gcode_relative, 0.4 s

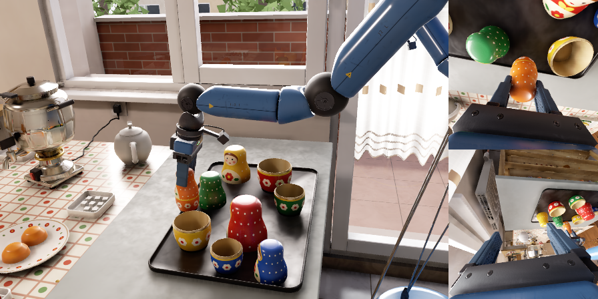R 409 -222 329, 47 39 -79, -64 77 0, 94. L 609 432 141, 16 7 -98, -41 91 0, 48. Base. Camera -123 1113 676, 59 -69 -42, -77 -63 -5

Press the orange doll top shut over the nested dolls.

T2 G91 G1 X-58.6 Y26.1 Z49.6 A0.0 B-0.1 C8.3 S37.9
